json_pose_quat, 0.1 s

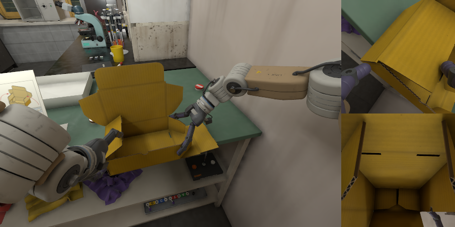R 513 -109 44, -4 71 -71, -100 -5 0, 126, tips 0 -83 140, 0 83 140. L 428 93 92, 65 -12 -75, 60 -53 60, 89, tips 0 62 143, 0 -44 147. Base. Head -12 38. Camera 120 -19 462, 77 -16 -62, -21 -98 0
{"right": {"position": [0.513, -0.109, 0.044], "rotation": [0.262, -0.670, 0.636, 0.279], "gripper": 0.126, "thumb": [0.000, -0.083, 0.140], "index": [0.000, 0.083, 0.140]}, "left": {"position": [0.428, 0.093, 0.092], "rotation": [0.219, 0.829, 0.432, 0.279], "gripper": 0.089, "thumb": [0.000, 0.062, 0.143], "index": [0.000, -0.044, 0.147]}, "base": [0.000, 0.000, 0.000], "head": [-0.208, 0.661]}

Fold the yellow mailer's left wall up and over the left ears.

{"right": {"position": [0.513, -0.108, 0.044], "rotation": [0.261, -0.668, 0.638, 0.279], "thumb": [0.000, -0.067, 0.147], "index": [0.000, 0.060, 0.148]}, "left": {"position": [0.438, 0.097, 0.087], "rotation": [0.172, 0.884, 0.321, 0.293], "gripper": 0.078, "thumb": [0.000, 0.049, 0.146]}}
